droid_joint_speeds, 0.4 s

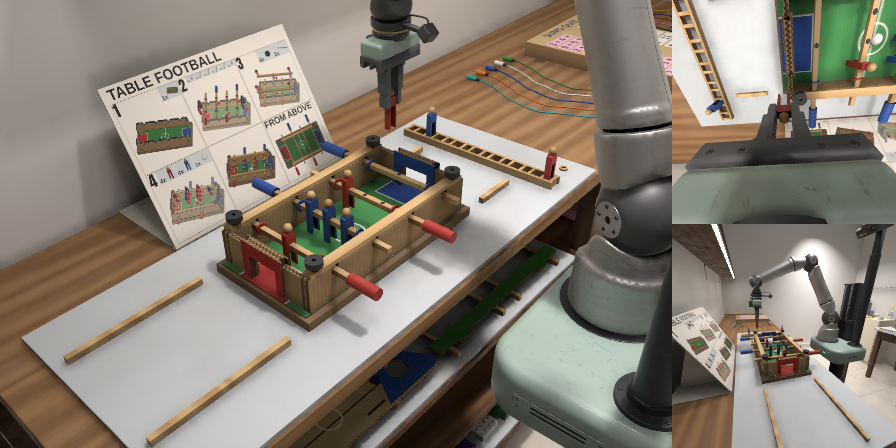R joints 28 22 23 96 -10 63 -2, 541 -96 188, 1 0 -100, 2 100 0, 19. Torso joints 429. Base. Camera -186 817 715, 57 -59 -57, -74 -67 -4

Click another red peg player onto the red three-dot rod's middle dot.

[-0.33, -0.32, 0.13, 0.46, 0.09, -0.15, 0.46, 1.00, 0.000, 0.000, 0.000, 0.000]
